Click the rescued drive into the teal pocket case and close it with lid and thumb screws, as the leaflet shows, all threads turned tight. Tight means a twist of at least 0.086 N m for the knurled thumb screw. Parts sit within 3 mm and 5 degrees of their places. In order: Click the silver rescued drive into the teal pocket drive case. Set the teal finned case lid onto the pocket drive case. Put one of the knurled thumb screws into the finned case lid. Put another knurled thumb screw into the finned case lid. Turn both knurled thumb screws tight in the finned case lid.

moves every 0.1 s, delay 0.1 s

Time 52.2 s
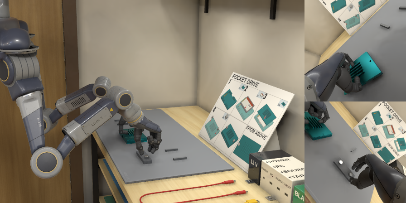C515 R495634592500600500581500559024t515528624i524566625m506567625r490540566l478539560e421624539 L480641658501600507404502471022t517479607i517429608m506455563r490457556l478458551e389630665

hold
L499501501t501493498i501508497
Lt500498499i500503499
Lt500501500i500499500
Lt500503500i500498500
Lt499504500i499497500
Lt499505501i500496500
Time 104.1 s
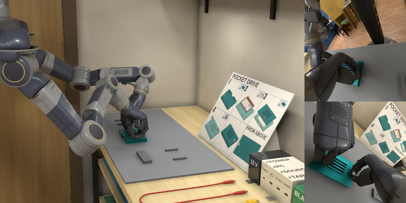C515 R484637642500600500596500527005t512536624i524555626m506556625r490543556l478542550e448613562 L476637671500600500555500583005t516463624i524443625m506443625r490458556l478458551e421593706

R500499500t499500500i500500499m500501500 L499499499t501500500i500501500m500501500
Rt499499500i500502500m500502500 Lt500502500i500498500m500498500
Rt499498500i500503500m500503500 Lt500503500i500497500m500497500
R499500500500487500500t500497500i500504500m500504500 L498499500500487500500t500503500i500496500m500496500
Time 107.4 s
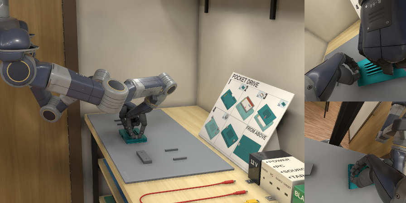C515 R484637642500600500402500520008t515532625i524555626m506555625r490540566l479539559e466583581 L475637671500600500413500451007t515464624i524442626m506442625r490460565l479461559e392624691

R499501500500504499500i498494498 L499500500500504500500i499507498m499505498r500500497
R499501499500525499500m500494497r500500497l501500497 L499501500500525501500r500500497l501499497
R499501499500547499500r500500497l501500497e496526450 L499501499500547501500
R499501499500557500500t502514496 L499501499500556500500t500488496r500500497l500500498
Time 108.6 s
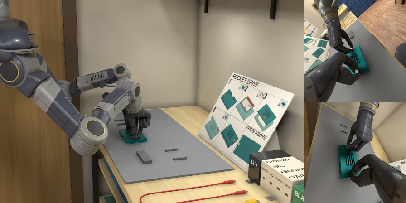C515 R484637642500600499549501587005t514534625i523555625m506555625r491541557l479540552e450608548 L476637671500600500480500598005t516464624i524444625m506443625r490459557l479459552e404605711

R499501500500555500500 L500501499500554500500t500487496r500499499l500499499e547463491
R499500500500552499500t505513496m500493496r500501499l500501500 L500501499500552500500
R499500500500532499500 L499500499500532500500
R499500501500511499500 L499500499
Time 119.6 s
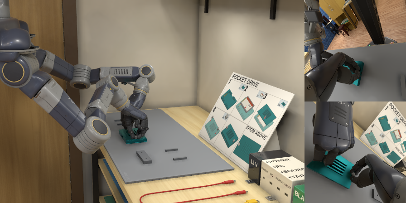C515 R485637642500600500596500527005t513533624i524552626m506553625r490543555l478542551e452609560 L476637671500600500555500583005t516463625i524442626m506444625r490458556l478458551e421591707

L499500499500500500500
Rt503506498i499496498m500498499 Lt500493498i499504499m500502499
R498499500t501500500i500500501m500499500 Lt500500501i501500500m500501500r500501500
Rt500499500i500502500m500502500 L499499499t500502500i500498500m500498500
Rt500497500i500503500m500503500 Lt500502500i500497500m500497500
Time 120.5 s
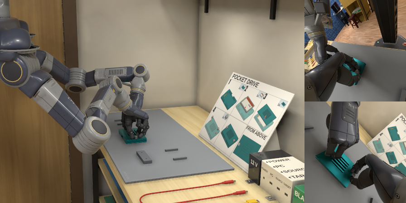C515 R484637643499600499574501567022t514526624i525563626m506563625r490542557l478540552e452606550 L476637671499600500512500599020t516471624i524435625m506436625r490459558l478459552e410599712

R500500499501451500500i499510497r500499503l501498504 L499499500500451500500t499501500l501502506
R501499499501453500500i499501500r500500506l501499504 L499500500500452500500i500499500r500500502
R501499499501453500500i500496501l501499504 L499500499500453500500t500499500i500502500m501500500r500500502l501501504
R500499499501452500500i500494502m501500501r500499505l500501503 L499499499500453499500i500503500r500500502e472522489
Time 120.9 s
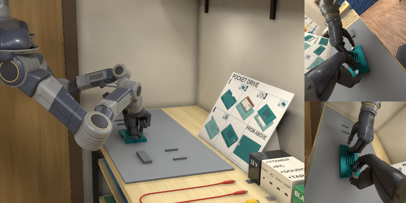C515 R484637642500600499510501599025t514528624i524569624m506566625r490540564l479539558e457599545 L476637671499600500442500581023t515472624i524433625m506435625r490459563l479461558e393612712

R500499500500451501500r500500502l500500501 L499499499500451500500r500500502
R500499500500448501500l500500501 L499500499500449500500r500500502l500500501
R500500500501445500500 L499500499501446500500
R499500500501443500500e516472555 L499500499501443500500
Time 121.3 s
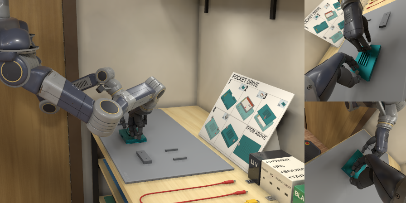C515 R485637642500600499445501583022t514528624i524565625m507565625r490540566l479539559e463593555 L476637671500600499404500527022t515472624i524435625m507435625r490459565l479461559e386619706

R499500500500442500500 L499500499500442500500
R500499500500451500500 L499500499500451500500
R499499500500474500500 L499500499501473500500
R499499499500492500500
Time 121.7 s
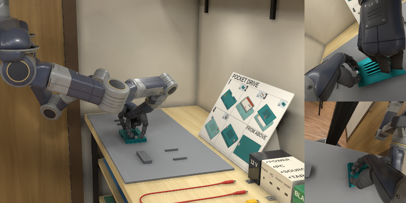C515 R485636643499600501402499521023t514528624i524565625m507565626r490540566l479539559e467581580 L476637671501600499413501451022t515472624i524435625m507435625r490459565l479461560e392623694

hold
hold
hold
R497501499t501502500i500498500m500497500 L498501500t500498500i500502500m500502500
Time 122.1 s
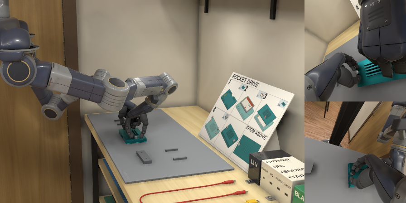C515 R485636643499600501402499520023t514528624i524565625m507565626r490540566l479539559e467581581 L476637671501600500413501451022t515472624i524435625m507435625r490459565l479461560e393622694

R496502499t501505500i500495500m500494500 Lt500496500i500504500m500504500
Lt500496500i500504500m500505500
Rt500504500i500495500m500494500 Lt500496500i500504500m500505500
Rt500504500i500495500m500494500 L499501500t500496500i500504500m500505500
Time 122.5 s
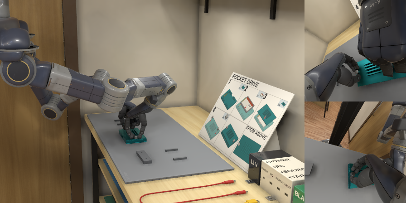C515 R484637643500600501402499520014t515532624i524561625m507560626r490540566l479539559e467581580 L475637671501600500413500451014t515468624i524438625m507439625r490459565l479461560e392623694

Rt500505500i500495500m500494500 Lt500496500i500504500m500505500
Rt500501500i500494500m500494500 Lt500496500i500505500m499500500
Rm500499500 Lt500495500i500501500m500499500
R499501499t500507498i499498499m499497498 Lt500497500i499500500
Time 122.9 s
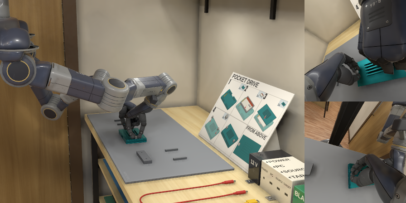C515 R484636643499600501402499520008t515532625i524555626m507554626r490540566l479539559e467581580 L475637671501600500413500451009t515465625i524442626m506441626r490459565l479461560e392623694

Rt501513496i499497498m499496497r500500497l501501498 Lt500495499i499503499m500504499
Rt501516495i498495497m499494497 Lt501491497i498507498m499507498r500500498l500500498
R499501499499504499500r500500497l501500497 L499501500500504500500t501487495i498508497m499509497r500500497l501500497e499498505
R499501499499525499500i499494498r500500497l500500498e501510472 L499501500500524501500m500507497
R499501499500547499500r500500497l500500498 L499501500500547501500t501487495i499508497m500507497r500500497l501499497
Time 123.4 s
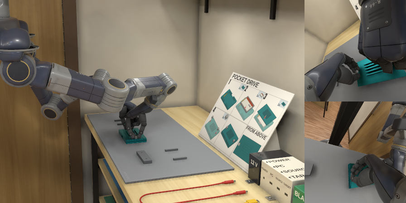C515 R484637643500600499404501527006t514534624i523556625m506554625r490540563l479539557e467583575 L475637671500600500409500458006t515464624i523443625m506443625r490459563l479461558e390622697

R499501499501557500500r500500497l500500498e492527441 L499501499500557500500t500487496r500500497
R499501499501558500500 L499501499500558499500l500500498
R499501499500557500500t504514496r500501497l500501498 L499501499499556499500r499500497l500500498
R499501500500555500500e478526466 L499501500499554500500
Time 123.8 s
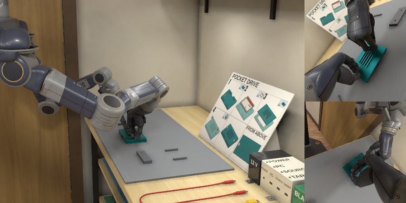C515 R484637642501600499455501590005t513535624i524555625m506554625r490540560l479540555e461594552 L475637671500600500408499539005t516464624i524443625m506444625r491459560l479461555e387617708

R499501500501552500500r500501497l500501498e478526478 L499501500499552500500t499487496i498507498r500499497l500499498
R499501500501549500500 L499501500499549500500
R499500500500548500500i498495498r499501498l500501498 L499501499500548500500
R499500501500548499500 L500501500500548500500i499506498r499499499l500499498
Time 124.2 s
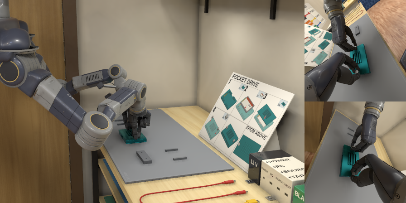C515 R484637642499600499531501595005t514535624i524555625m506554625r490541557l478541552e453603546 L475637671500600500460500592005t516464624i524443625m506444625r490459557l479460553e399606714

R498501501500549499500 L500501500500549500500
R499500501500553500500 L499501500500553500500
R499500501500554500500 L500501500500554500500i499507498m500505498r500499499
R499500501500536499500 L500500499500536501500e531475485
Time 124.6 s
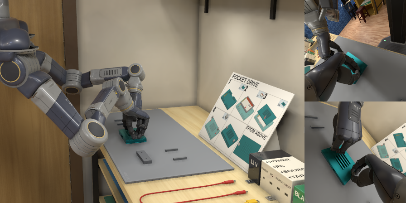C515 R484637642499600500583501556005t513535624i524555625m506554625r490542556l478542551e451609553 L476637671500600500526500597005t516464624i524444625m506444625r490458557l478459551e413596712

R499500501500514499500 L499500499500514501500
hold
hold
R499499501t505511497m500495498r500501500 Lt499489496i498505498
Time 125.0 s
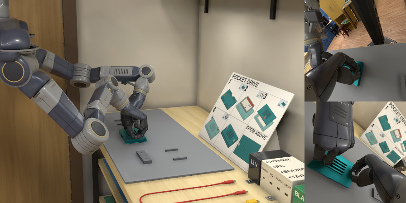C515 R484637642499600500596500527005t513535624i523556625m506554625r490542556l478542551e450610560 L476637671499600500555501583005t516464625i524444626m506444625r490457556l478459551e421590708

Rt502504499i500498499m500498499 Lt500496498i499502499m500502499
Rt500499500i500501500m500501500r500499500 L499499500t500501500i500499500m500499500
R499499501500496499500t500498500i500502500m500502500r500499500 L499499500500496499500t500502500i500498500m500498500
R499499501500475500500t500497500i500503500m500503500e502496480 L499500500500475499500t500503500i500497500m500496500
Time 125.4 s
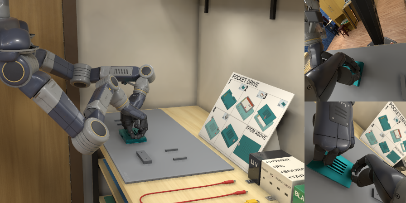C515 R484637642500600500596500528008t513533624i524557625m506555626r490542556l478542551e451610560 L476637671499600500555500584008t516466625i524443626m506443626r490457556l478459551e420591708

R499500500500454501500t500496500i500504500m500504500 L498500499500454500500t500504500i500496500m500496500
R499499499501448500500t501494499i500507500m500510499r500500503l500500502e504487465 L498500499500448500500t500506500i500491500m500492500r500502503l501502502
R499499499501450500500t501494499i500506500m500511499r500499504l500499503 L499500499500450500500t500504500i500491500m500492500r500502506l500502505
R500500498501452500500t502497500m500507500r500499507l501498506 L499500500500452500500m500494500r500500505
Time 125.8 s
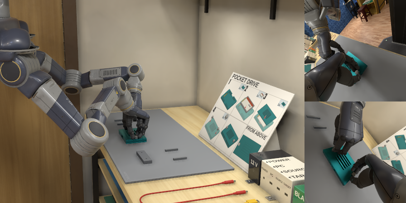C515 R484636643500600499560501580019t513528624i524562625m506562625r490541557l478542552e453605547 L475637671500600500493500600019t516471625i524437625m506437625r490458557l479460552e403603714

R501500499501452500500t501501500i500502500m501501500 L499499500500453500500m500498500r500500503
R501499499501453501500t501502501r500500504l500500503 L499499499500453500500i500501500r500500502l501500502e469522493
R500500499500452501500r500500502l500500502 L499500499500452500500m500501500r500500502
R500500499500450500500r500500502 L498500499500450500500m500501500r500500502l501500502
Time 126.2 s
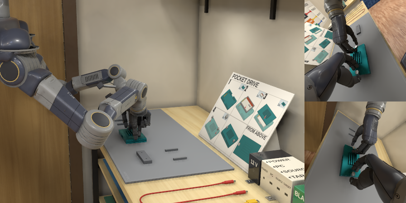C515 R485637642500600499492501600023t515528624i524565625m507566625r490540564l478540557e459597549 L476637671499600500428500570024t516472624i524433625m506433625r490459562l478461556e389614711

R499500499501446500500r500500502 L499500499500447500500i500501500m500501500r500500502l500500502
R499500500501443501500l501500501 L500500499500444500500r500500502
R499500500500442500500i500501501 L499500498501442500500l500500502
R499499500500443500500l500499501 L499500499501443500500r500501501e526503480
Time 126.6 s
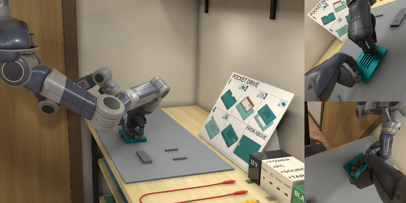C515 R485637642500600500428500569022t515528625i524565625m507566625r490540566l478540559e465590563 L476637671500600499400500506023t516472624i524434625m506434625r490459564l479461558e386620702

R499499500500462500500 L499499499501462500500t499500500r500501501
R499499500500485500500 L499499500501485500500
hold
hold
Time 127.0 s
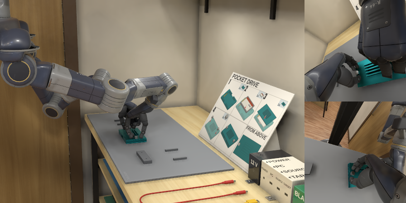C515 R485636643499600501402499520023t515528625i524566626m507566625r490540566l478539560e466582581 L476637671501600499413501451023t515472624i524434625m506434625r490460566l479461560e393621697

Rl501500500
hold
Le501501496
Le499506487
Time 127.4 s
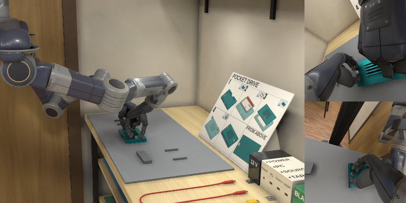C515 R485636643499600500402499520023t515528625i524566626m507566625r490540566l479539560e466582581 L475637671501600500413500451023t515472624i524434625m506434625r490460566l479461560e393621697

Le497509480
L499500499e496510477
Le497508478
Le497507480
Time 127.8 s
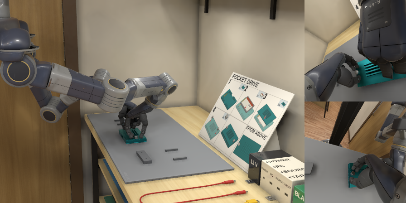C515 R485636643500600500402500520023t515528625i524566626m507566625r490540566l479539560e466582581 L476637671500600500413500451023t515472624i524434625m506434625r490460566l479461560e391626687

Le498506480
Le498505481
hold
hold
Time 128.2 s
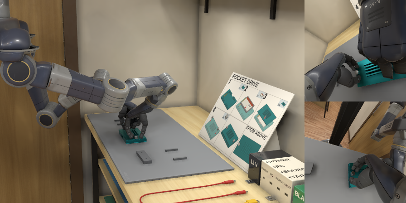C515 R485636643500600500402500520023t515528625i524566626m507566625r490540566l479539560e466582581 L476637671500600500413500451023t515472624i524434625m506434625r490460566l479461560e390628680

Rt500502500i500497500 Lt500499500
R498500499t500506500i500493500m500496501 L498500500t500495500i500504500m500505500
R496501499 L497501500
Rt500506499i500493499m500495500 Lt500495500i500505500m500505500
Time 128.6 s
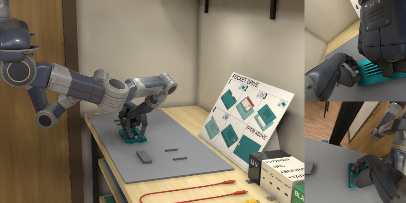C515 R484636643500600500402500520015t515532625i524561626m507563626r490540566l479539560e466582581 L475637671501600500413500451017t515469625i524437625m506438625r490460566l479461560e389628679

Rt500501500i500493500m500494500 Lt500495500i500505500m500505500
R499501500i500493500m500494500 Lt500495500i500505500m500505500
Ri500494500m500495500 Lt500495500i500505500m500503500
Ri500498499m500494500 Lt500494500i499501500m500499500
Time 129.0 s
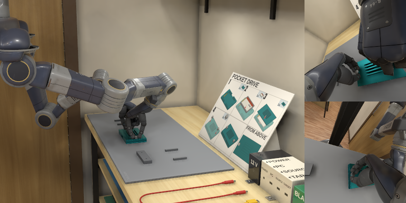C515 R484636643499600500402499520009t515532625i524555627m507556626r490540566l479539560e466582581 L475637671501600500413500451008t515465625i524442626m506442626r490460566l479461560e389628679

Rm500494500 Lt500497499i499502499m500502499
Rt500508498i499494498m499498499 Lt500492497i499504499m500505498r500500499l500500499
Rt501513496i498492497m499497497r500500497l500500498 Lt501488495i499507497m499508496r500500497l501500497
Rt501517494i498490497m499496496l501500497 Lt501487495i499507497m499508496
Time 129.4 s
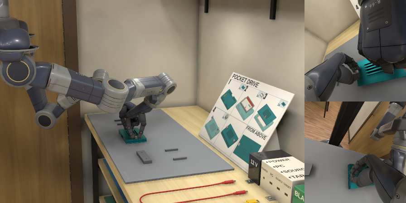C515 R484636643499600500402499520006t515532625i524554626m506554625r490540566l479539559e466582581 L475637671501600500413500451006t515464624i524442626m506442625r490460565l479461559e389628680

R500501499500504499500t501516495r500500497 L499501500500504500500i498507498r500500497
R500501499499525499500m500496498r500500497l501501497e502509473 L499501500500524501500m500507498r500500497l501500497
R499502499499547499500t502514496r500500497 L499501500500546501500
R500502499500557499500m500495498l500500498 L499501500500557500500m500506498r500500497
